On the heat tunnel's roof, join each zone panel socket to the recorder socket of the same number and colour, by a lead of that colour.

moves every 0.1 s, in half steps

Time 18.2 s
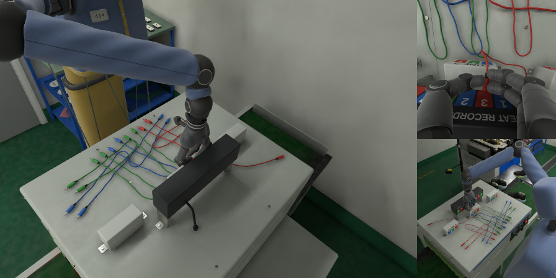C548 R504698398497600503567500574002t500486659i515510660m485512661e406572376

R508496496
R510498496
R510498494
R510498494
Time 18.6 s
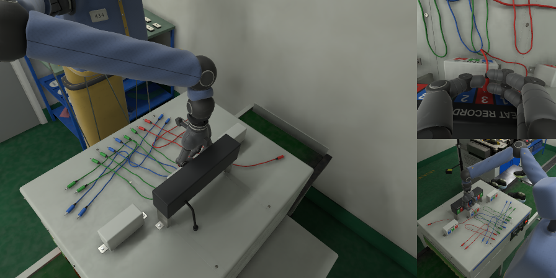C548 R505698397497600503567500574002t500487659i515510660m485512660e408572376

R512496494
R512496492
R514496490
R516496490
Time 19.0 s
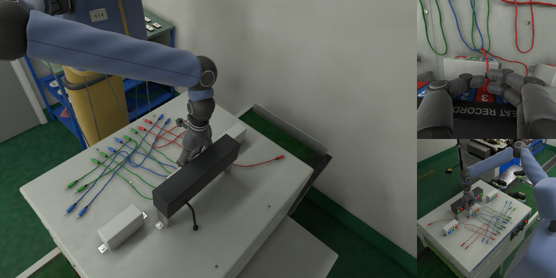C548 R506698396497600502566500575002t500487659i515510660m485512661e408572376

R516496490
hold
R512494494
R508494498
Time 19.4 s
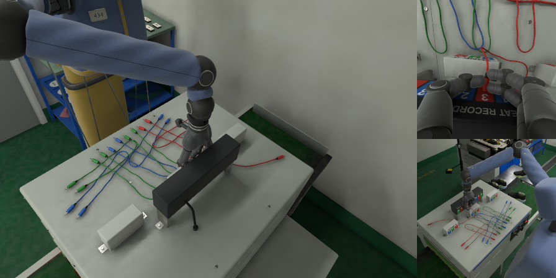C548 R506698396498600502565500576002t500486659i515510660m485512661e408572376

R506494500
hold
R504494502
hold
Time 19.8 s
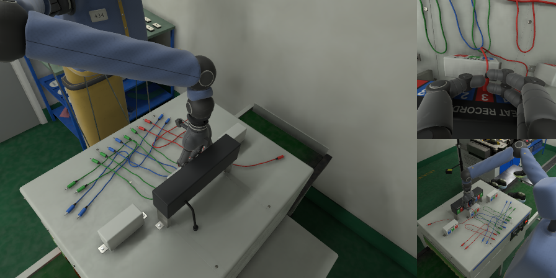C548 R506698396498600502565500576002t500486659i515510660m485512661e407572376

hold
R502494504t500517488i500487492m500485491
Rt500505494i500499496m500497496
R502494504t500490499i500513499m500512499
Rt500483501i500515500m500515500
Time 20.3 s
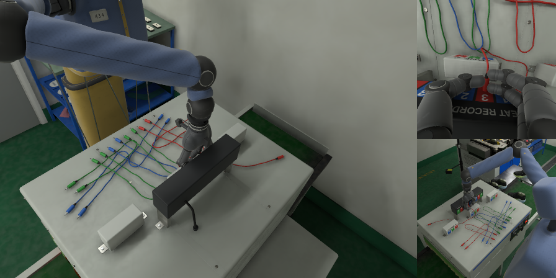C548 R506698396498600502566500575005t500485657i515512658m485513659e407572376

R502494504t500481503i500518502m500518501
R502490504t500490502i500510501m500515501
R502476504t500498500m500512500e504488506
R502456506t500501499e500474510
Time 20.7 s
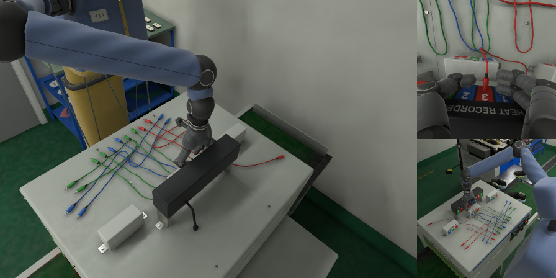C548 R506696396497600503566500575039t500469660i515528660m485531660e407571376

R506426508500496502500e498460514
R514404512500488502500m500501499e505452520
R539404519500482500500m500496500e529450531
R565420528500476500500m500494500e557456543
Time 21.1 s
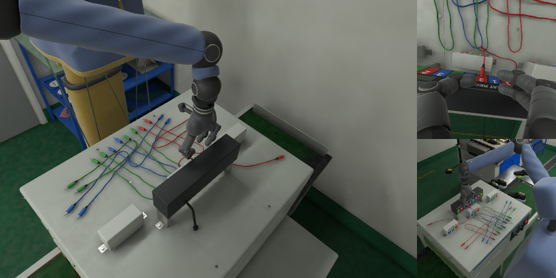C548 R509680398497600502561500580039t500470659i515528660m485534660e408561381

R591450536500472502500e587476550
R607478535500470502500e601492553
R611498535500466500500m500498500e606502557
R609504535498464498500e604506561
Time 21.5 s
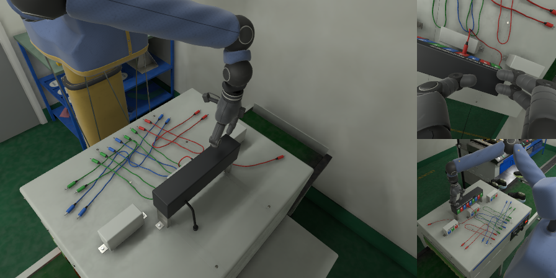C548 R530674405496600502542500591037t500470659i515528660m485529660e428557392

R607506535498462498500e602512565
R605506535498462498500e602516571
R607504535500462498500e602518577
R607506535500462498500e600524581
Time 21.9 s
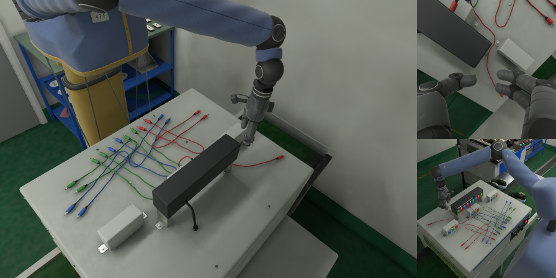C548 R550675410496600501518500598036t500470659i515528660m485528660e449558408

R611508535498462496500e600528589
R611512535498462496500
R607516535498464496500
R601530533498464498500
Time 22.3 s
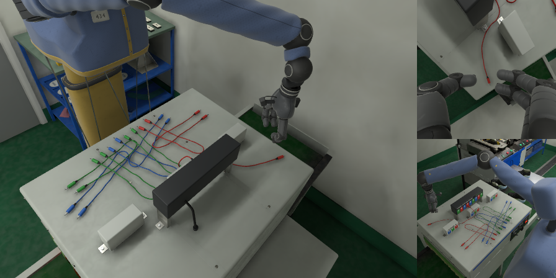C548 R577678418496600500487499599036t500470659i515528660m485528660e470565427

R589552528498466498500
R573574524498470496500e578604576
R548594517498474496500e555612545
R526604509498478498500e537608523
